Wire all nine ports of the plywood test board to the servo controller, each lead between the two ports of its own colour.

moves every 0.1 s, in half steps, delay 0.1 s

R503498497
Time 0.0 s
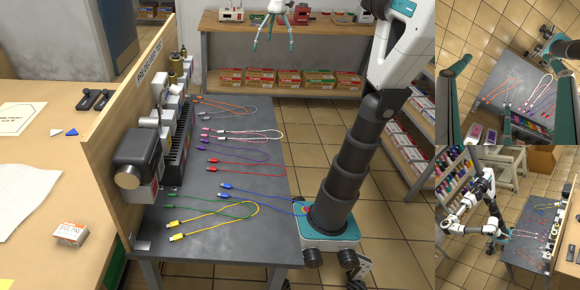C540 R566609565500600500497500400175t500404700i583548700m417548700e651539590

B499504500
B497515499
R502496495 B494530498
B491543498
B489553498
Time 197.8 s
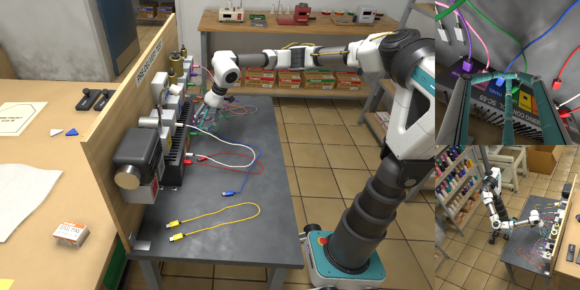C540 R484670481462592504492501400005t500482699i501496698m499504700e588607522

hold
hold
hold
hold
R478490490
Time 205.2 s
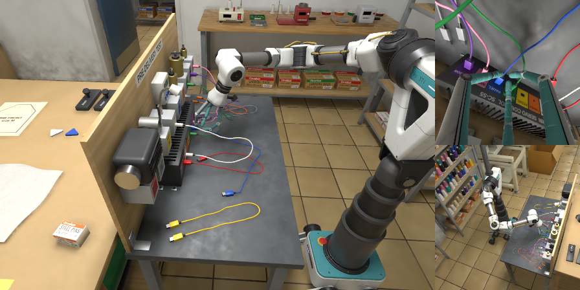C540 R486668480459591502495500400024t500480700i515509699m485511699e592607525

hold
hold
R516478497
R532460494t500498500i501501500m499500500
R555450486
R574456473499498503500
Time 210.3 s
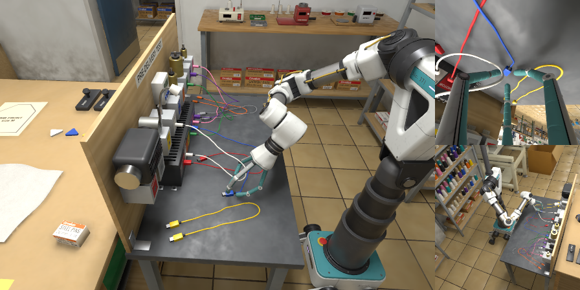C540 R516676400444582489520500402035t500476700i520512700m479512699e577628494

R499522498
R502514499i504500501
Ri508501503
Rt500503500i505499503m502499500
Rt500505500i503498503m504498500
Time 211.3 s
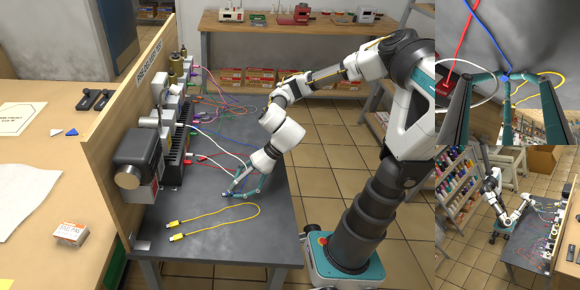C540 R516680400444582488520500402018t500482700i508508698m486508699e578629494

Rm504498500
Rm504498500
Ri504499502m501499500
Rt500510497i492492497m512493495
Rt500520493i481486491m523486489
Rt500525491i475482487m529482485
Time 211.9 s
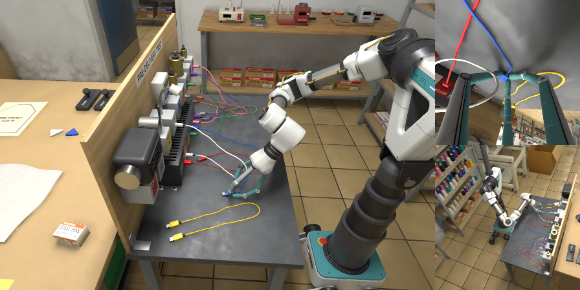C540 R516680400444582488520500402012t500481699i506507697m493507698e578630494

Rt500525491
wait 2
Rt500522493i481485490m520485489
Rt500512497i494492497m507492496
Rt500499500i510501502m491502501
Rt500496501i515505503m485505502
Rt500495501i517505503m484505502
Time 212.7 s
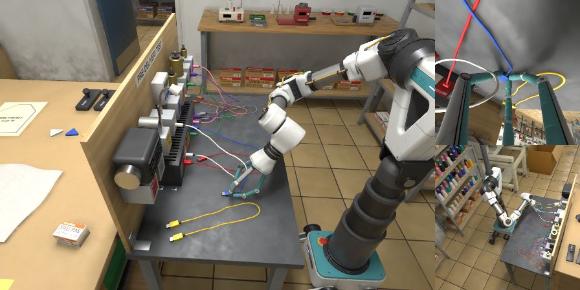C540 R516680400444582489520500402012t500481699i505507697m494507697e578630494

Ri518505503
Rt500499500i519505503m498501500
Ri519505504
R502496499i520505504m502499500
R501484502i521505504
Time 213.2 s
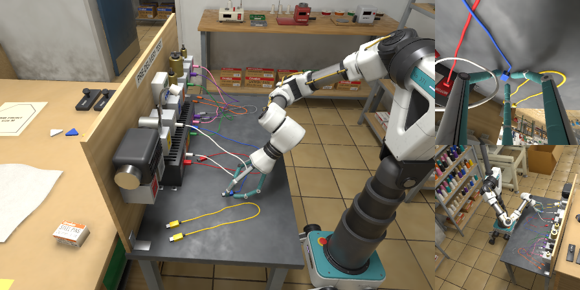C540 R515680400443582488520500402029t500477700i512509697m479512699e578629494

R502468505i521505505e492482510
R506454513e490474518
R513450514
R529450511i495499499
R544462504i488497498
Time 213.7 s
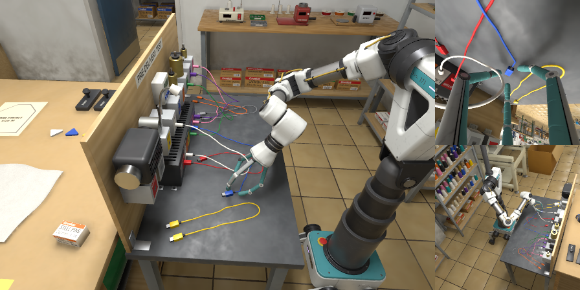C540 R516673402444582489520500402042t500477699i534515702m481511699e577626496

R552474498i488497498
R542484496i492498499
R526492495
hold
hold
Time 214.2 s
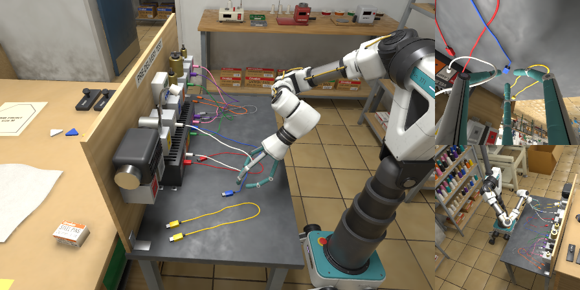C540 R525667402443582489520500402033t500477699i520511700m481511699e577625497

hold
R500494509513500499500t500498500i503501500m497502500
R496490521523500498500t500492500i507504500m492505500
R494486527530500499500t500489500i510506500m490506500
R494488527530500499500
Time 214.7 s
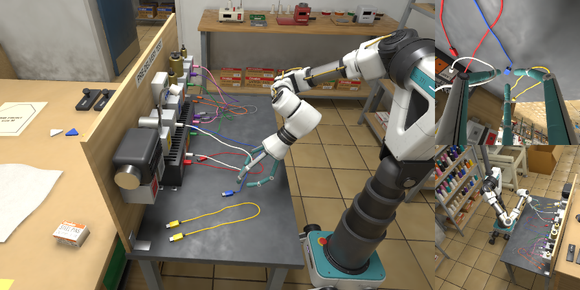C540 R525667404444583494520506402040t500474700i523513700m477513699e575624496

R497490519522500499500
hold
hold
hold
hold
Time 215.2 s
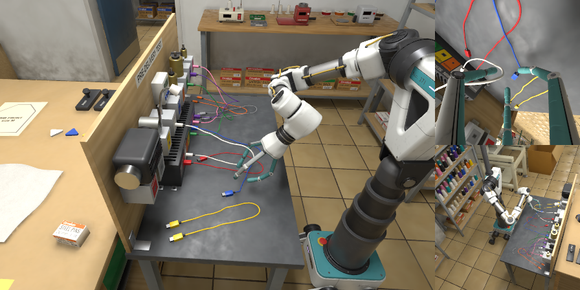C540 R524665409445583505520520404056t500466700i530517700m470517699e571621493

R523500496496498500500t500506500i495497500m505497500
R541502494489496500500t500511500i490494500m510494500e520504526
R553508487485494500500t500504499i494497499m505497499
R550514475483494501500t500512497i484491495m515491496
R525524458482492499500t500503500i498499500m502499500
R496530447480492500500t500506499i493496498m507496498
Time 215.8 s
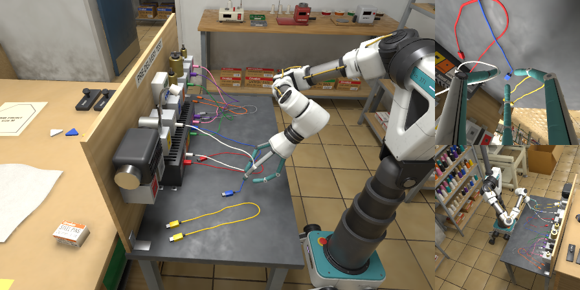C540 R531667407444583497523512403033t500476698i519511698m481511698e575624496

R469532450482492499500t500498501i505503502m496503502
R454528462485494500500t500499501
R445522481
R442518498t500500501e500492511
R447518509
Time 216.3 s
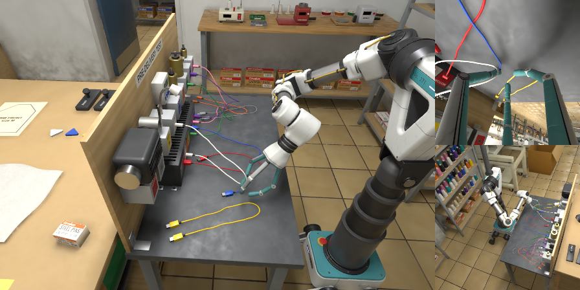C540 R525674397445582485528500404033t500477700i519511699m481511699e577628496

R456522513
R470526511t500500499
R482528508
R493520503
hold
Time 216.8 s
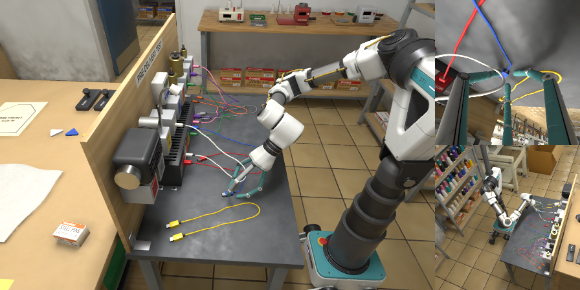C540 R516679399445582484528500404031t500477699i517511698m481511699e578627497

Ri507500503
Rt500502500i505499503m502499500
Rt500504500i503498503m504498500
Rt500504500i502498502m504498500
Rt500504500i501498502m503497500
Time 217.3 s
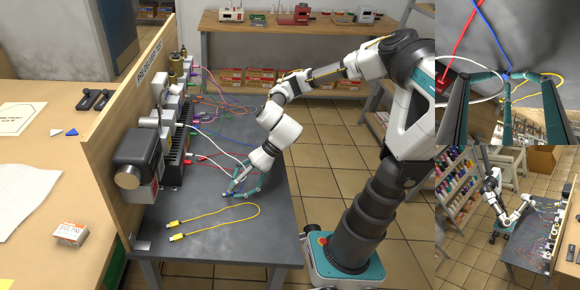C540 R515680400445582484528500404023t500480699i510509697m484510699e578627497

Rt500504500i501497502m503497500
Rt500499500i506500502m503498500
Rm504498500
Rt500504499i500496500m504498499
Rt500509498i495494499m508496497
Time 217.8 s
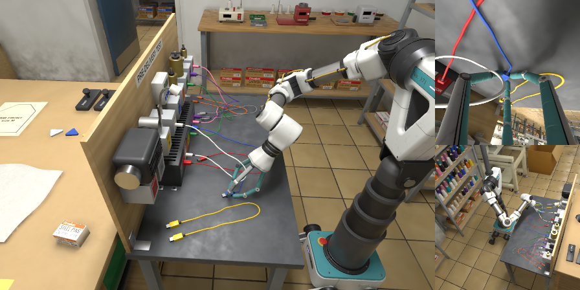C540 R515680400445582484528500404019t500480699i509508698m487507699e579627497

hold
Rt500508498i494494498m509495497
Rt500509497i493493497m510495497
Rt500510497i492492496m511494496
Rt500511497i491491496m512493496
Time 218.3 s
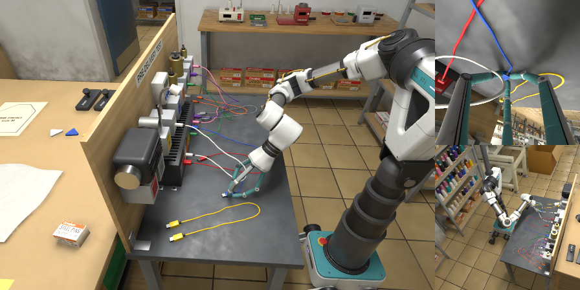C540 R515680400445582483528500404015t500483699i508508698m489506698e579627497

R501498497500500500500t500512496i489491495m513493495
Rt500513496i488490494m514492495
R502500499t500514496i488489494m514492495
Rt500515495i487488493m513492495
Rt500516495i485487492m513492495
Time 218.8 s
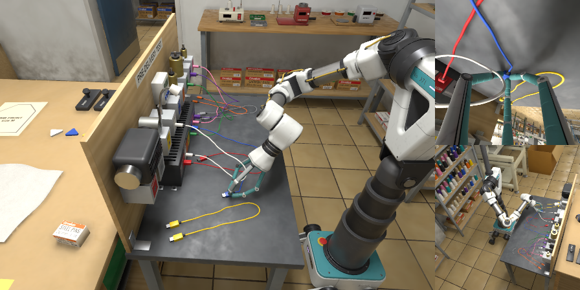C540 R515679399444581483528499404009t500484699i506508698m494504696e579627497

Rt500517495i484486492m514492495
Rt500513496i488488494m510494497
Rt500502499i503496499m497502502
Rt500491501i517504502m484511505
Rt500488501i521506503m480513505
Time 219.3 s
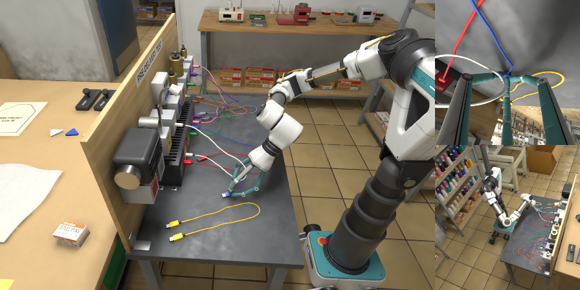C540 R515679399444581483528499404007t500485698i501509696m495501695e579627498

Rt500489501i523506504m484510503
Rt500496501i516503503m494504501
Ri516503503
Rt500501500i517503503
R503496501502500499500t500495500i524507503m495502500
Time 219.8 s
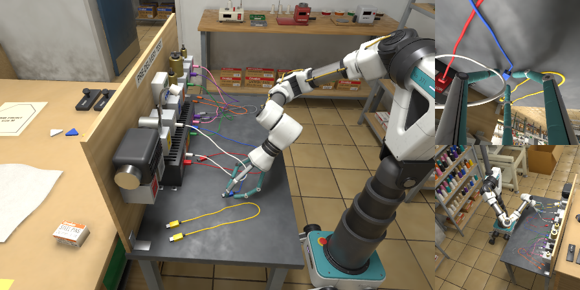C540 R515679399444581483528499404036t500473700i515512697m477514700e579627497

R502488505t500489500i531511503m490505500
R503478512t500489500i534512502m490505500
R506474519i531511502
R509474525i526509501
R510474531502500499500
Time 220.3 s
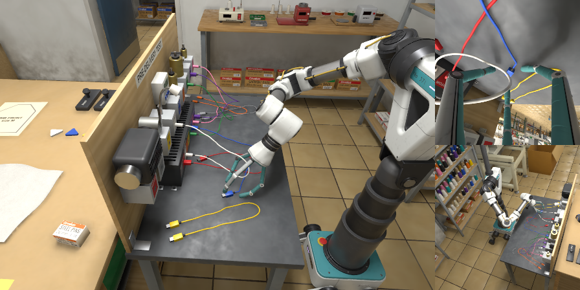C540 R515675402445582483528499404070t500461700i540523699m467519700e578625499

R510474533i510502501
R509472535i501499501
R511470539i485495501
R514470540i482494500
R514472542i486495499e521472546
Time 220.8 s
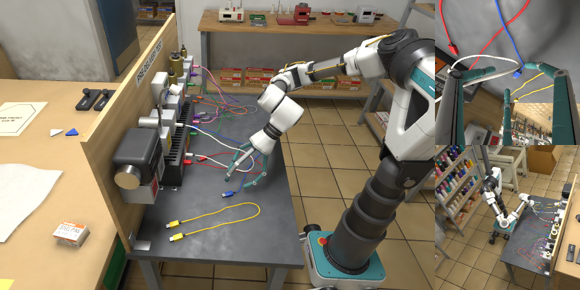C540 R517669410445582484528500404072t500461700i544523700m466519700e581622506

R515474539e522470543
R511480530i497499500
R507488516
Ri499500500
hold
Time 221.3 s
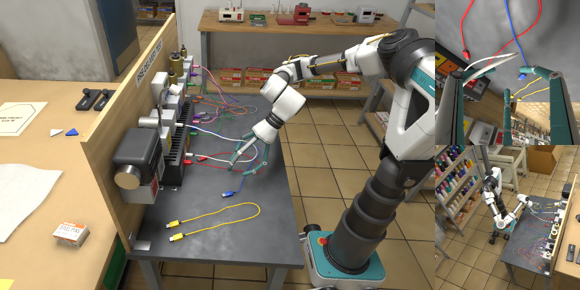C540 R519665417445582484528500404065t500461700i534519700m466519700e585617513

hold
R501498506506500499500t500497500i503502500m498502500
R501500517511500500500t500492500i508504500m493505500
R501502526515500500500t500488500i510506500m490506500
R502504528517500499500
R502504528517500499500
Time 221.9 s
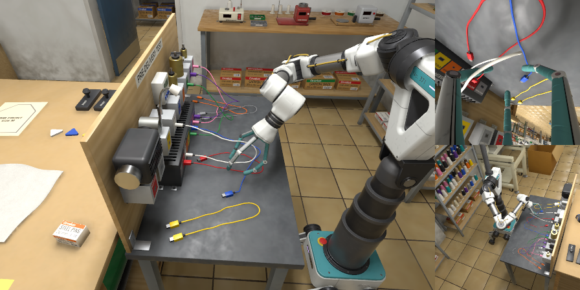C540 R519666420445583488528505404081t500453700i541523700m460523700e584616514

R500504524515500500500
R500502515511500500500
R501500506i501500500
hold
hold
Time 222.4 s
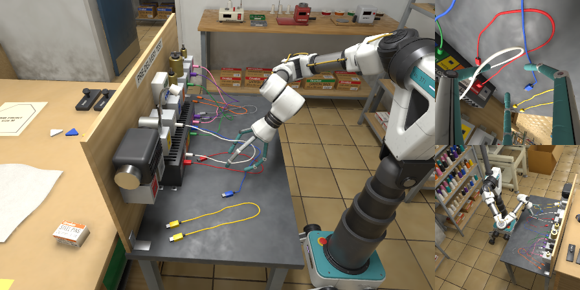C540 R519667426446584496528514405089t500448700i544525700m456525700e584615513

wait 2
R510482507
R516464517
R522448525
R526442528
R528440527
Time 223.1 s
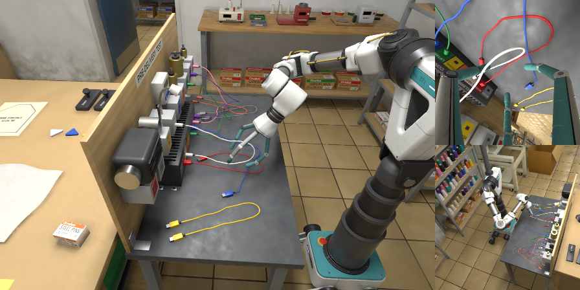C540 R521662429446584496528514405089t500448700i544525700m456525700e585612516

R529438524t500503500i497499500m502499500e512460532
R530434517500500500500t500508500i493496500m507496500
R529430507497498499500t500512500i490494500m510494500
R527436481496496500500t500512500i490494500m510494500
R517448455494496501500t500512500i489494500m511494500
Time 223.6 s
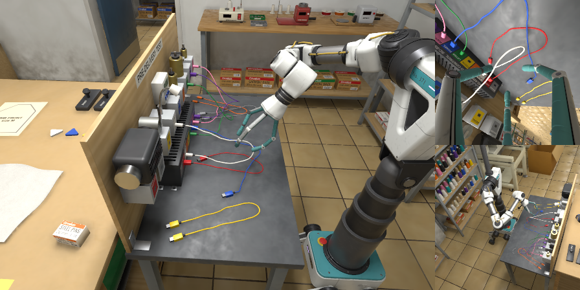C540 R527648434446584495529513405074t500457700i538522700m463522700e586605521

R502476422493496499500t500513500i489494500m511494500
R486502401493494499500t500513500i489494500m511494500
R477526390491494500500t500504499i495497499m505497499e448534429
R472538394492494501500t500512497i486492496m515491496
R470550408492494501500t500501500i499499500m501499500
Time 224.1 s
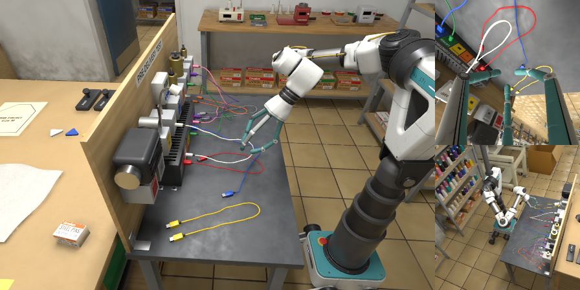C540 R526644417447584488533508406037t500476700i522513699m478513700e576608510

R467562427492494501500t500509498i490494497m509494497
R465574448492494501500t500496501i504502502m495503502
R466580465492494501500
R472572477494496501500
R478560486494496501500e520520506
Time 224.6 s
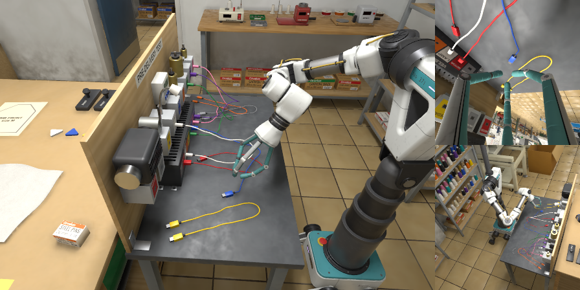C540 R519659401447583481537502407029t500479699i518510699m482510699e573617500

R488536492
hold
hold
R501498497
hold
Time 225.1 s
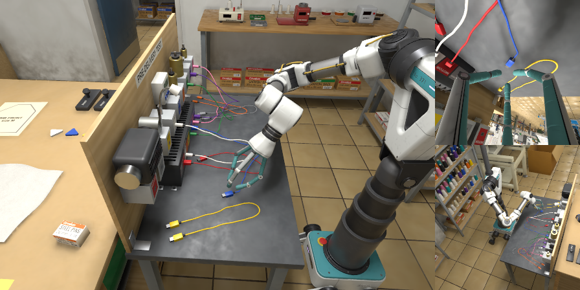C540 R515667400447582478538500408032t500478699i519511699m481511700e576620501

R501500497t500499500i502501500m499501500
R501518497500502500500
R501540497i501501500
R503552497500504500500
R501548497
R503544497
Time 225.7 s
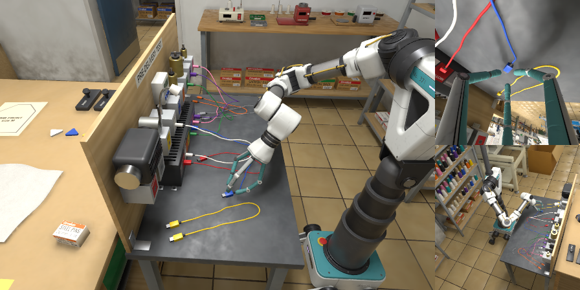C540 R515674399447582479537500407034t500477699i521512699m480512700e577623500

R502538499
R504526498
hold
Ri507502503
R500506500502500499500t500502500i505500503m503498500
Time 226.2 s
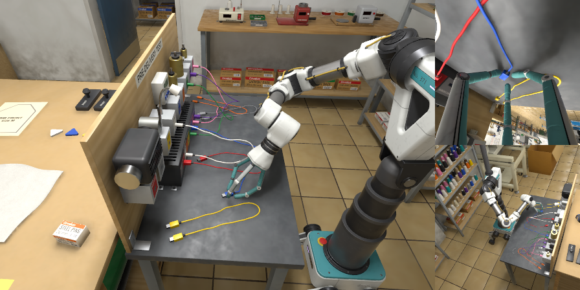C540 R516679399447582479536499407030t500477699i513510697m480512700e579626500

Rt500504501i502498503m504497500
Ri502498503m504497500
Rt500505500i501498502m505497500
R498502501t500506500i501497502m505498500
Rt500501500i505500502m505498500
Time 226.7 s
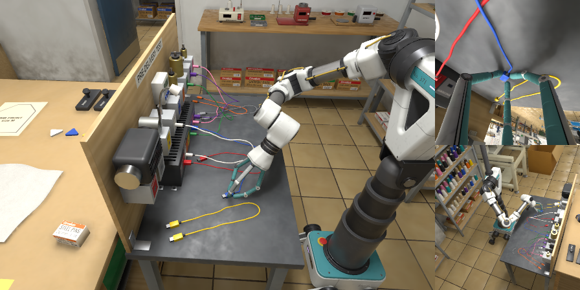C540 R516680399447582479537500407018t500481700i508508698m486508700e579626500

Rm505497500
Rt500508498i499496500m505497498
Rt500518494i487489495m515491493
Rt500526490i476483488m525484487
Rt500528489i474481486m526481486
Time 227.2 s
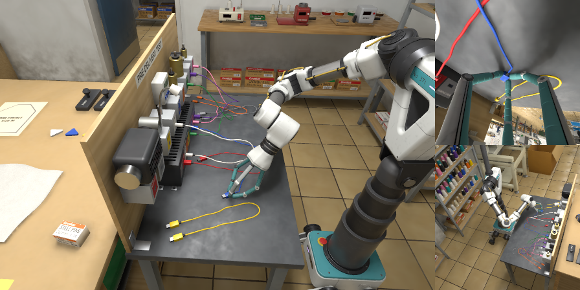C540 R515680399447582479537500407012t500483700i505508698m493508698e579626500

Ri479480487m522480488
Rt500526490
Rm521479488
Ri481479488m520479488
hold
R502496499
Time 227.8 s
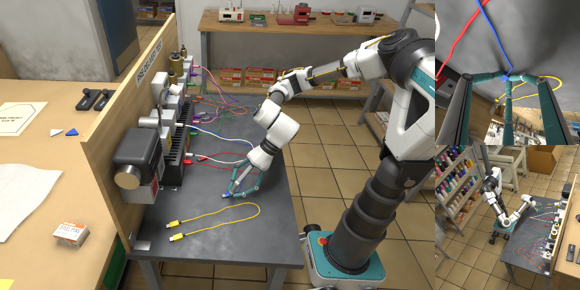C540 R515680399447582479537500407010t500484699i503508697m494508698e579626500

R506478499i481478487m519478488
R512458503e492480510
R524440515500504500500t500520493i491483493m510483494
R539434533500506500500t500520493
R553430555500510500500i492483493m510484494
